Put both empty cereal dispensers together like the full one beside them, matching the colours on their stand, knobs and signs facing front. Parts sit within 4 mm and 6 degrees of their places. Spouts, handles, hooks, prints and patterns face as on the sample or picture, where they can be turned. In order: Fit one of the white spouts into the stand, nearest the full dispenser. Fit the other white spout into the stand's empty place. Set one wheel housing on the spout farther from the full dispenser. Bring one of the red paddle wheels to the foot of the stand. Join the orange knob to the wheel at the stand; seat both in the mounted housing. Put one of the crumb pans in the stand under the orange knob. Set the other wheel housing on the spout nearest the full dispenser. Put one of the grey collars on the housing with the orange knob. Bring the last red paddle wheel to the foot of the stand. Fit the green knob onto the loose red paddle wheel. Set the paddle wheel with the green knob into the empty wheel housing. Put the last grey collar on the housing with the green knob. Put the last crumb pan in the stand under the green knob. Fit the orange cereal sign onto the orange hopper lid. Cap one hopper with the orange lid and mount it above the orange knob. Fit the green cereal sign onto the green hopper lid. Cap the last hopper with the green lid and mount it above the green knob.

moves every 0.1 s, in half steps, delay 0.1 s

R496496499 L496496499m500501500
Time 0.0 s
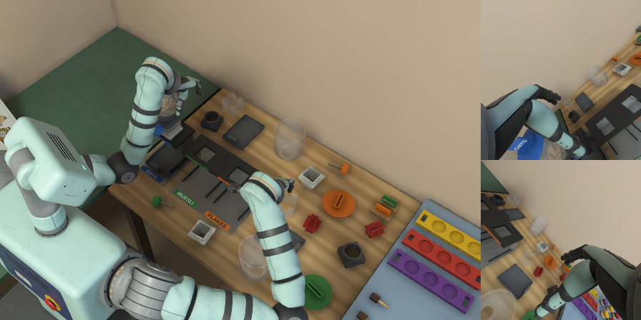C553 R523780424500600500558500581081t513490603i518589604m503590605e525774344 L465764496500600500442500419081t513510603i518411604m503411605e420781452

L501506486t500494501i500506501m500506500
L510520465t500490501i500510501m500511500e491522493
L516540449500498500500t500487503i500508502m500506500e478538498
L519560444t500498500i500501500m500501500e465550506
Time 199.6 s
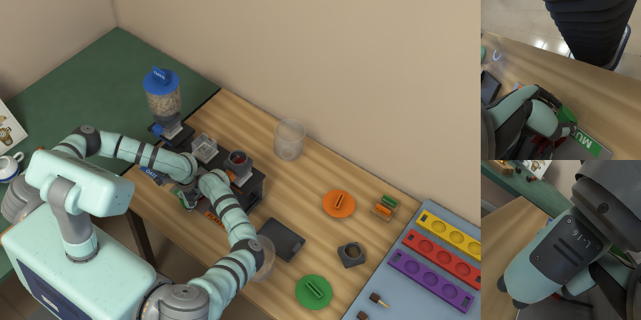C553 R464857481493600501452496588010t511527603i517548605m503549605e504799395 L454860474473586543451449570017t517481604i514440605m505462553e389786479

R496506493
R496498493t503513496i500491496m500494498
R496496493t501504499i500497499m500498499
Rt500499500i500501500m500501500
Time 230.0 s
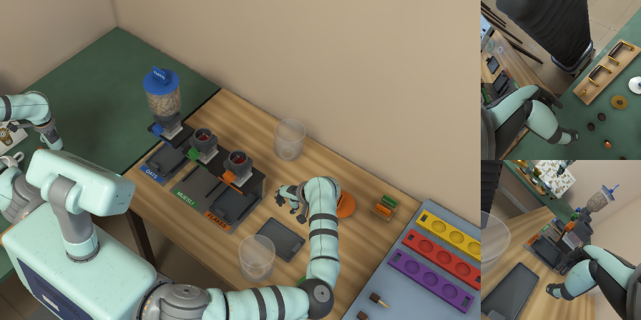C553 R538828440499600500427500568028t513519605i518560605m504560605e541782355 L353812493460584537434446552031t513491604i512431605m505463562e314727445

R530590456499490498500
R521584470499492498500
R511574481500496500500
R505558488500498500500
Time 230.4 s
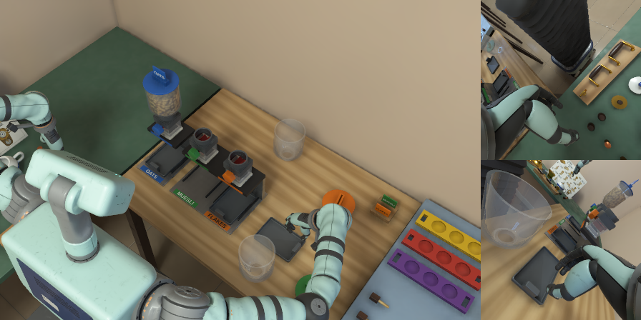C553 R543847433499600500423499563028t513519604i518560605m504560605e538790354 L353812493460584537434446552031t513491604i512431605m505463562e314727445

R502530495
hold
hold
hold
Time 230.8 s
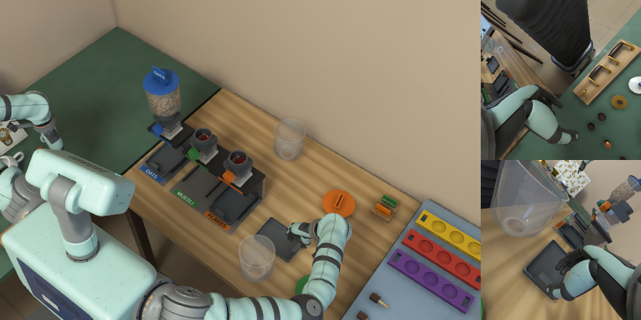C553 R544851432500600500422500563028t513519604i518560605m504560605e537792354 L353812494460584537434446552031t513491604i512431605m505463562e314727445

hold
hold
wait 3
R498520501
R499540503
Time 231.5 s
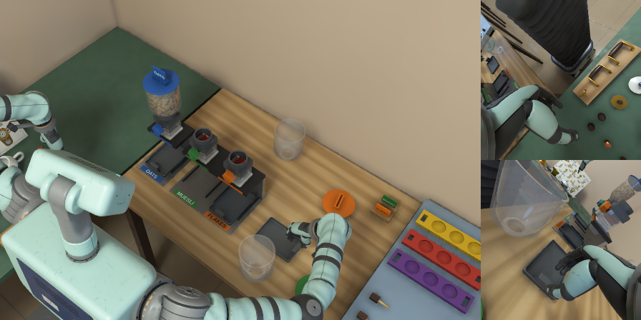C553 R543855433500600500422500563028t513519604i518560605m504560605e536793355 L353812493460584537434446552031t513491604i512431605m505463562e314727445

R501540502
R500532500
R499516498
hold
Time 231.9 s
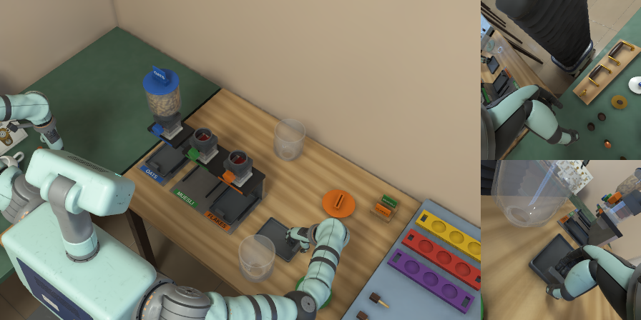C553 R544861433499600500422500563028t513519604i518560605m504560605e533796358 L353812494460584537434446552031t513491604i512431605m505463562e314727445

hold
Rt500503500i500498500m500498500
Rt500505500i500496500m500495500
Rt500505500i500496500
Rt500505500i500496500m500495500
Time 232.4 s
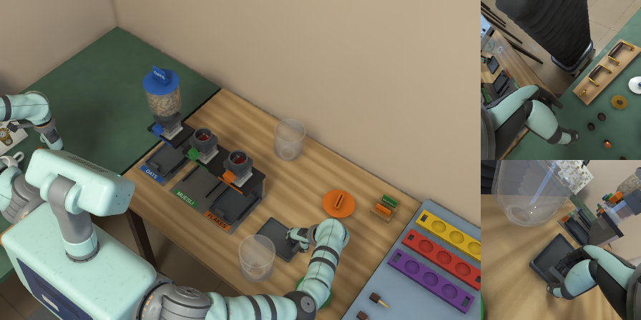C553 R544861433500600500422500563021t513523604i518557605m504556605e533796358 L353812494460584537434446552031t513491604i512431605m505463562e314727445

Rt500504500i500496500m500495500
Rt500504500i500496500m500495500
Rt500504500i500495500m500495500
Rt500504500i500495500m500495500
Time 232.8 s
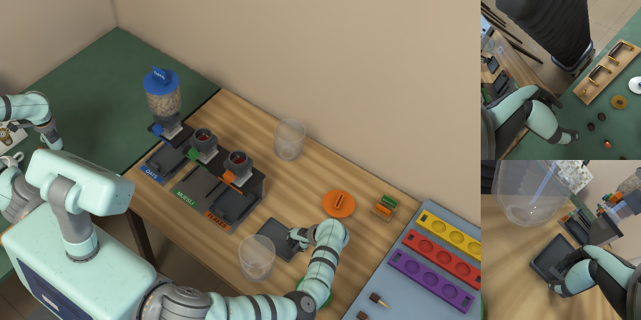C553 R544861433500600500422500563011t513527605i518551605m504550605e533796358 L353812494460584537434446552031t513491604i512431605m505463562e314727445

Rt500501500i500495500m500499500
Rt500499500i500495500
Rt500505498i500498499m500498499
Rt501513496i500495497m500496498
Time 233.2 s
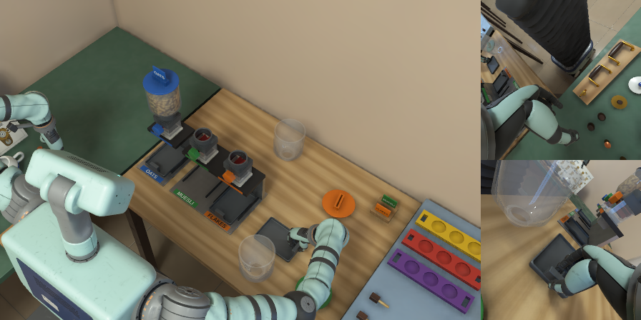C553 R544861433500600500423500563009t513527605i518548605m504549605e533796358 L353812494460584537434446552031t513491604i512431605m505463562e314727445

Rt502519494i499492496m500494498
Ri499491496
Rm500494497
hold
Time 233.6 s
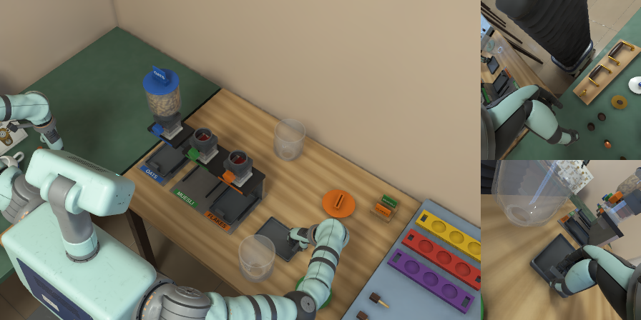C553 R544861433500600500422500563007t513529604i517549605m503549605e533796358 L353812494460584537434446552031t513491604i512431605m505463562e314727445

hold
R497470499t501516494
R488442504500502500500
R458434514500512500500
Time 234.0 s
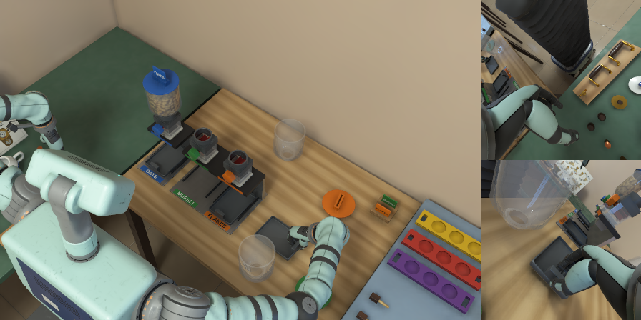C553 R543855434500600500423500564007t513530604i517549605m503549605e535794356 L354812494460584537434446552031t513491604i512431605m505463562e314727445

R426438527503524501500
R404452536504534503500
R393468541502538504500
R390478543504542505500
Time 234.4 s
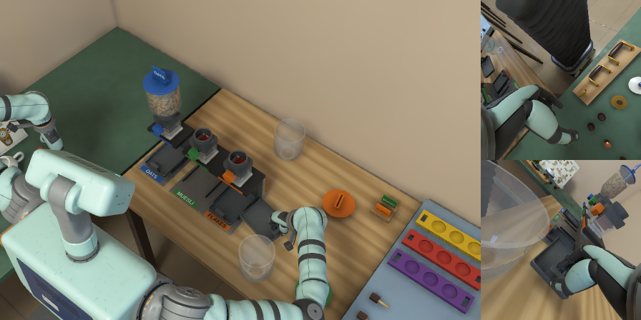C553 R523845442500600501440499580007t513530604i517549605m503549605e537792352 L353812493460584537434446552031t513491604i512431605m505463562e314727445

R386484540504544505500
R384490537504546503500
R384494537505548502500
R385498534505550502500
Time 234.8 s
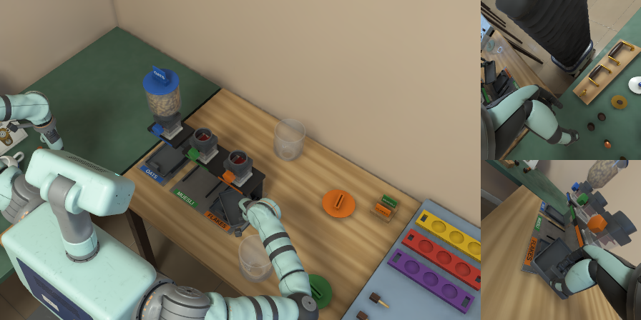C553 R494843452499600504476496597007t513530604i517549605m503549605e532798359 L353812494460584537434446552031t513491604i512431605m505463562e314727446

R384500531505552502500e421578552
R384502526507554501500
R384506523506556499500t500514495i500489496m501493497
R384510522504556500500
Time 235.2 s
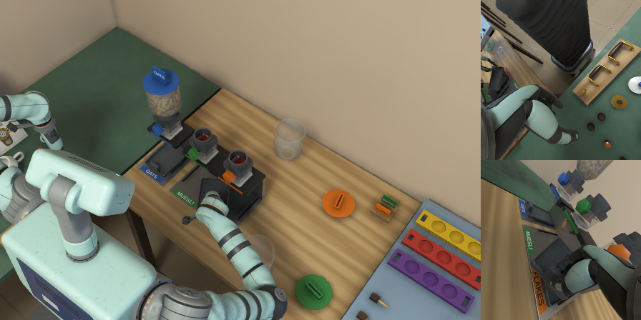C553 R468844458501600508517492598007t513530604i518549605m503549605e511814371 L353812494460584537434446552031t513491604i512431605m505463562e314727445

R383516520504556498500
R392520515504552498500e355530540
R402520513504548498500e383502544
R420522510503540496500e414484547
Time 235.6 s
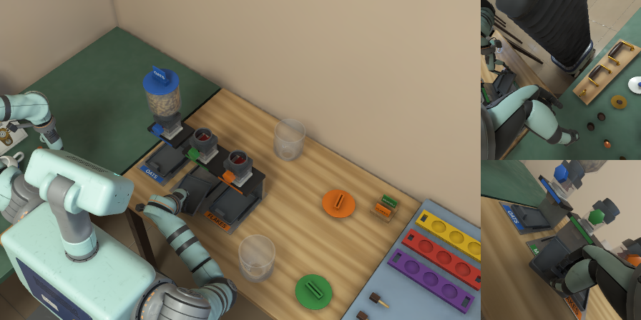C553 R447848462504599509550490586007t513530604i518549605m504549605e481821381 L353812494460584537434446552031t513491604i512431605m505463562e314727445

R444518512503532496500e442476544
R484510526504518498500e485468547
R521504539504504498500e527458549
R542500549504500498500e543448552
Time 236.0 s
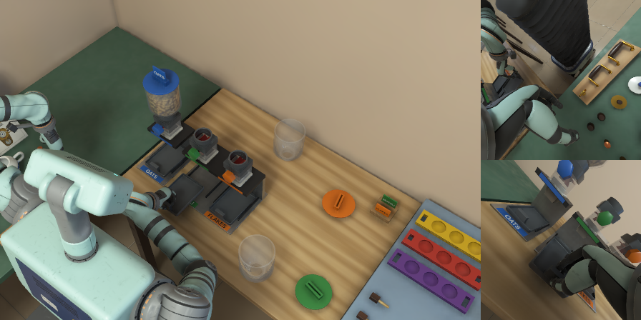C553 R442852469509599511562486578007t513530604i518549605m504550606e476814391 L353813494460584537434446552031t513491604i512431605m505463562e314727446

R549502554504500498500e542442553
R546506553e531440549
R541510547e519442542
R530512534e509454531
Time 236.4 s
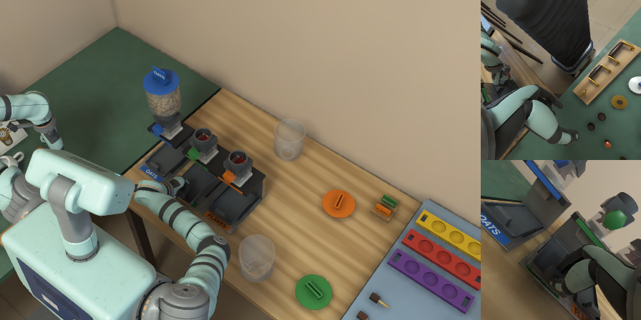C553 R452854481510599512562485577007t513530604i518549605m504550606e483801402 L353812494460584537434446552031t513491604i512431605m505463562e314727445

R521512521e502470521
R511506508e499486512
Re497494504 L501496497
R501496497
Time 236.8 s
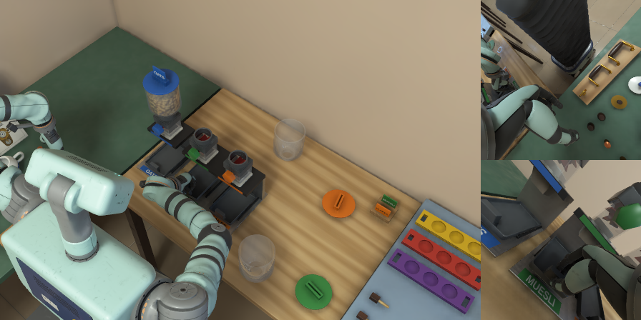C553 R455856484509599512562485577007t513530604i518549605m504550606e484797404 L353813494460584537434446552031t513491604i512431605m505463562e314727445

R500496496502500499500
hold
hold
Rt502514495m500492496
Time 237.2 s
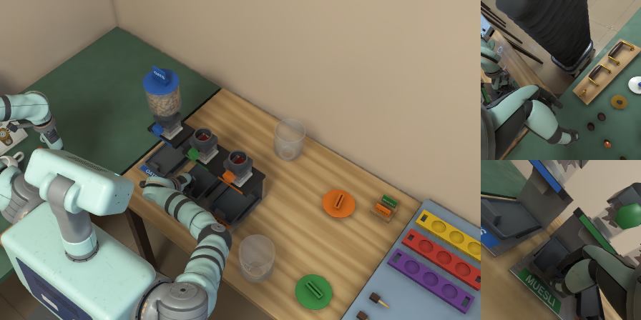C553 R455856484510599512562484577007t513530604i518549605m504550606e484798404 L353813494460584537434446552031t513491604i512431605m505463562e314727445

hold
hold
hold
hold
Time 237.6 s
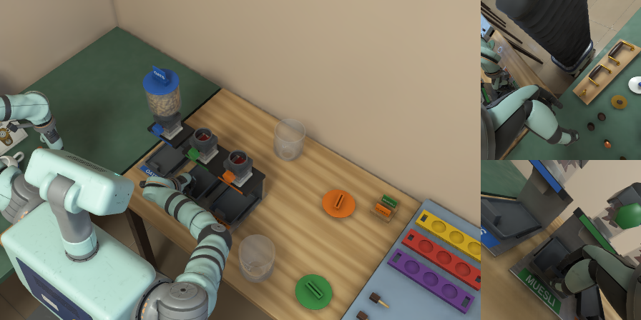C553 R455857484510599512562484577007t513530604i518549605m503549605e484798404 L353813494460584537434446552031t513491604i512431605m505463562e314727445

R505498496499502498500
R506500495497502499500e497490508
R505502497e498486510
R504504500498500501500e495488509
R503504501495500503500e494488510
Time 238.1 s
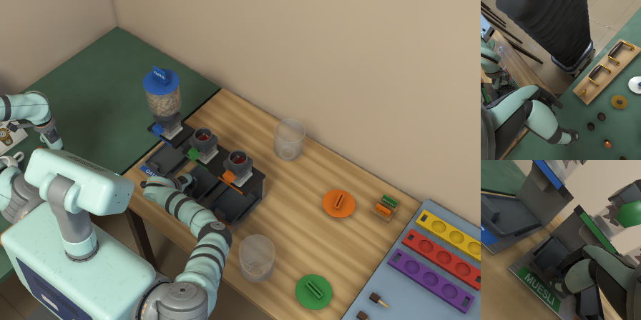C553 R456858484510599510562486577007t513530604i518549605m503549605e484795406 L353813494460584537434446552031t513491604i512431605m505463562e314727445

R503502501494500505500e495488509
R502500499495500504500e498492505
hold
hold
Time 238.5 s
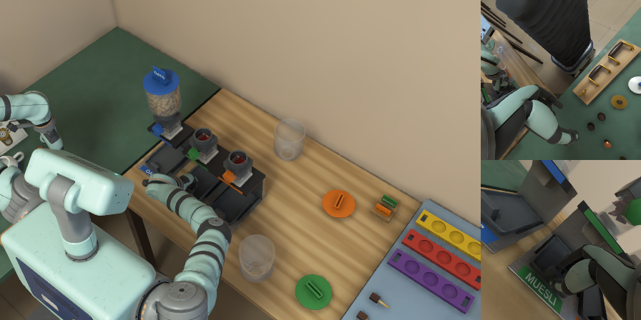C553 R457859484507599507562490578007t513529604i518549605m503549605e484794407 L353813494460584537434446552031t513491604i512431605m505463562e314727445

hold
R499496498
R497496499e492490506
R496496500e491484509
Re493488508
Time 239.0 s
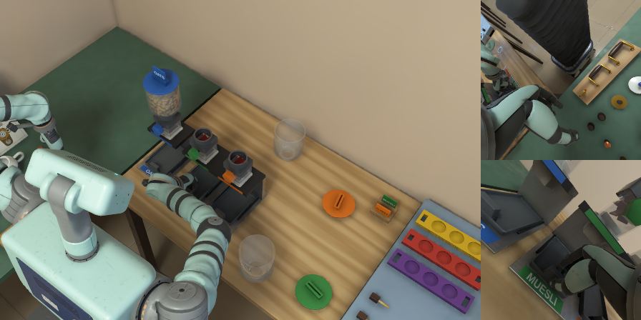C553 R456859485507599507562490577007t513529604i518549605m503549605e483792408 L353812494460584537434446552031t513491604i512431605m505463562e314727445

hold
R499498498
hold
hold
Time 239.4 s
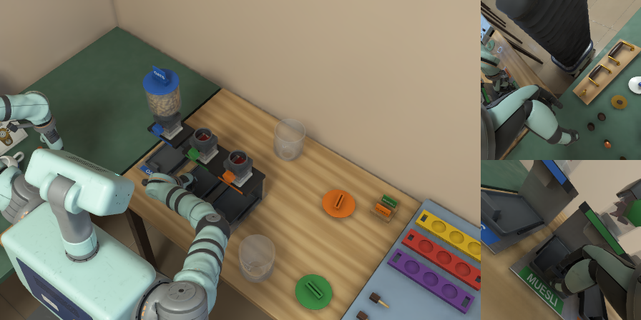C553 R456859485507599507562490577007t513529604i518549605m503549605e483792408 L353813494460584537434446552031t513491604i512431605m505463562e314727445

Rt501511496i499492497m500494497
Rt500504499i500497499m500498499
Rt500499500i500501500m500501500
Rt500499500i500502500m500502500
Rt500499500i500502500m500502500
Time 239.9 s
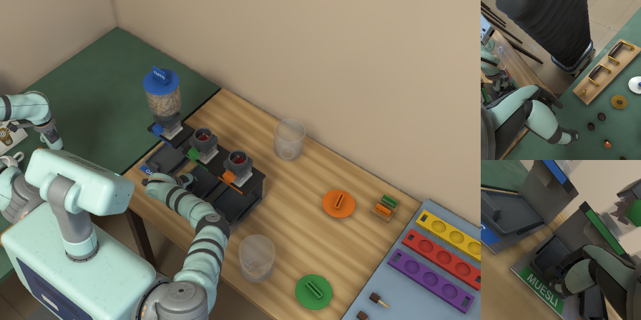C553 R456859485507599507562490577011t512527605i518551605m503550605e483792408 L353813494460584537434446552031t513491604i512431605m505463562e314727445

Rt501498500i500502500m500502500
Rt501495500i500504500m500505500
Rt500496500i500504500
hold
hold
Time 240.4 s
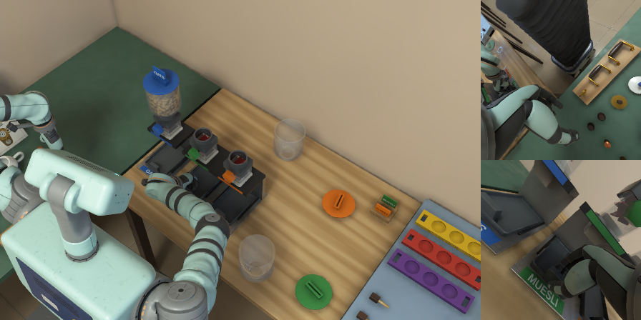C553 R456859485507599507562490577019t513523605i518555605m503555605e482792408 L353813494460584537434446552031t513491604i512431605m505463562e314727445

R501494497 L501494497
R501476497i499501500 L501476497
R504456494i499500500 L501458497
R523446478 L500444496
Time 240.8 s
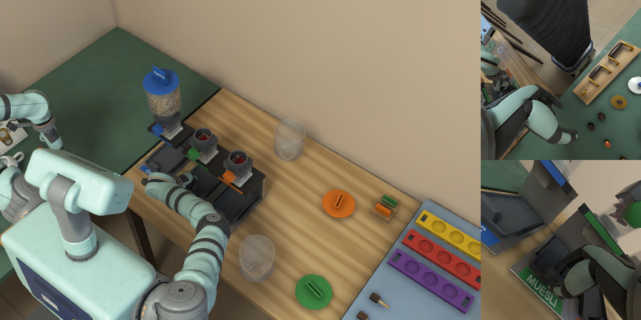C553 R456856485507599507562490578021t513523604i518556605m503556605e485790408 L353809494460584537434446552031t513491604i512431605m505463562e314726444

R541446460e574484488 L498438496
R555446440498500501500e592484475 L501440497
R564448422e599486460 L501450497
R569450415498502501500e598484450 L501470497
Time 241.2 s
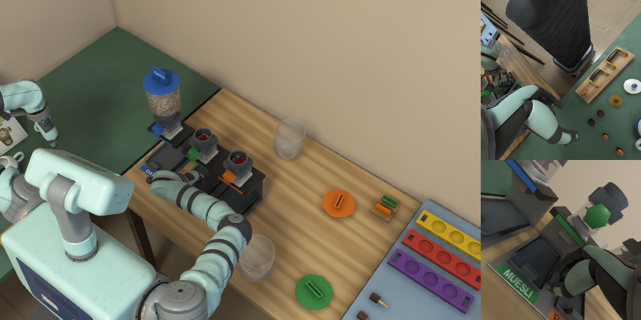C553 R465844474507600507562490578021t513523604i517555605m503556605e506787402 L353797494460584537434446552031t513491604i512431605m505463562e313723439

R572452415e592480443
R579454416496502502500e589476436 L499498498
R585454423e585468429
R592454433e578460424
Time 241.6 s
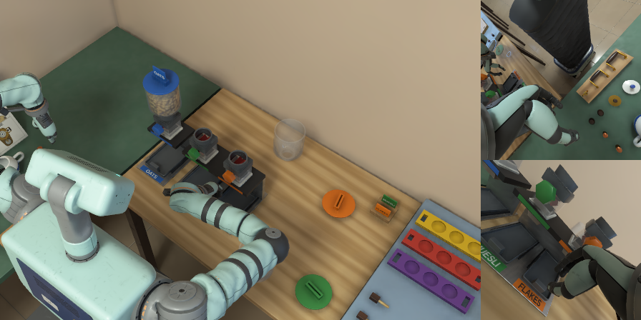C553 R484833454505600506563492577021t513523604i517555605m503556605e526781388 L353795494460584537434446552031t513491604i512431605m505463562e313723439

R597454439496502500500
R602454445496502502500
R607456454496502502500
R608456462
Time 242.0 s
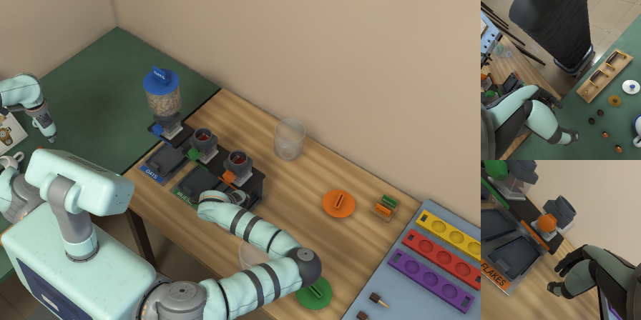C553 R504824444504600505564493577021t513523604i517555605m503556605e541771368 L353795494460584537434446552031t513491604i512431605m505463562e313723439

R610456470498502501500
R611458477498502501500
R614458482498500501500
R614458486498500501500
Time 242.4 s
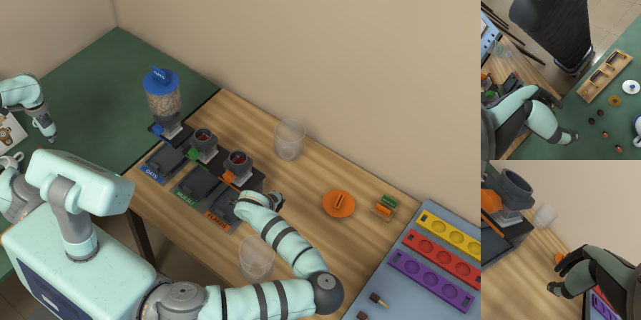C553 R532814438503600503564496576021t513523604i517555605m503556605e546761350 L353795494460584537434446552031t513491604i512431605m505463562e313723439

R613460489498502501500
R615464493498502501500e502470472
R615466495498502501500
R617468494
